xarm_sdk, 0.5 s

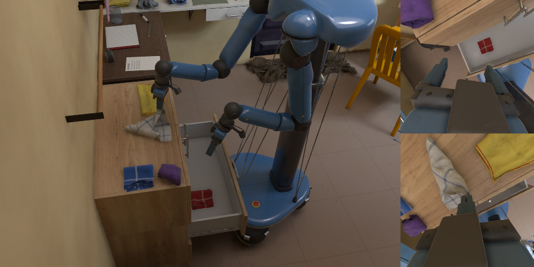R 589 -70 925, 14 0 -99, -41 -91 -6, 2. L 373 200 877, 34 1 -94, -54 -82 -20, 90. Base. Camera 643 1333 2124, -13 -70 -71, -98 17 1
right.set_servo_cartesian([588.8, -69.8, 924.8, -176.6, -7.0, -24.8])
right.set_gripper_position(17)
left.set_servo_cartesian([372.9, 199.5, 876.8, -168.0, -16.0, -36.7])
left.set_gripper_position(810)
base.move(0.0, 0.0, 0.0)

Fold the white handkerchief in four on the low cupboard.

right.set_servo_cartesian([583.2, -102.8, 912.9, -174.3, -5.4, -46.3])
right.set_gripper_position(43)
base.move(0.1, -0.1, 0.0)
